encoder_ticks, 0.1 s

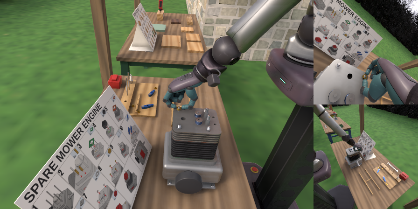R joints -57 42 -37 122 -4 -6 46, 477 135 212, -2 -1 -100, 99 -16 -2, 6, tips 17 32 106, 18 62 108, 6 43 73, -10 41 64, -22 40 58. Torso joints 784. Base. Camera 527 687 628, 4 -81 -59, -100 -6 3
1402,2528,1622,3438,2005,1984,2571,6,17,32,106,18,62,108,6,43,73,-10,41,64,-22,40,58,784,0,0,2048

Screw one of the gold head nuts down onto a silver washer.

1699,2457,1845,3453,1652,1834,2466,6,17,31,107,18,61,108,6,43,73,-10,41,65,-21,40,59,784,0,0,2048
